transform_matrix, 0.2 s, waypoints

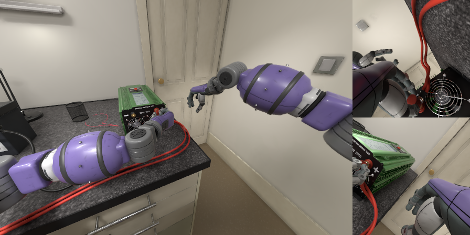R 709 -86 126, 23 10 -97, 81 53 25, 29, tips 15 25 124, 24 70 126, 6 69 125, -10 40 66. L 659 76 116, 92 40 -1, -40 91 5, 15, tips 14 -32 124, 24 -62 124, 6 -62 125, -10 -40 65. Base. Head 0 29. Camera 201 0 348, 88 0 -48, 0 -100 0
right matrix: -0.536 0.811 0.234 0.709 0.843 0.529 0.101 -0.086 -0.042 0.251 -0.967 0.126; gripper: 0.029; thumb: 0.015 0.025 0.124; index: 0.024 0.070 0.126; middle: 0.006 0.069 0.125; ring: -0.010 0.040 0.066
left matrix: -0.025 -0.403 0.915 0.659 0.042 0.914 0.403 0.076 -0.999 0.049 -0.005 0.116; gripper: 0.015; thumb: 0.014 -0.032 0.124; index: 0.024 -0.062 0.124; middle: 0.006 -0.062 0.125; ring: -0.010 -0.040 0.065
base: 0.000 0.000 0.000
head: 0.000 0.498

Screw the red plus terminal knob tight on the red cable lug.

right matrix: -0.536 0.811 0.234 0.709 0.843 0.529 0.101 -0.087 -0.042 0.252 -0.967 0.127; thumb: 0.015 0.026 0.124; middle: 0.006 0.068 0.125
left matrix: -0.134 -0.373 0.918 0.659 0.306 0.866 0.397 0.074 -0.943 0.334 -0.001 0.115; gripper: 0.000; thumb: 0.019 -0.063 0.110; index: 0.022 -0.047 0.119; middle: 0.005 -0.046 0.118; ring: -0.010 -0.040 0.062
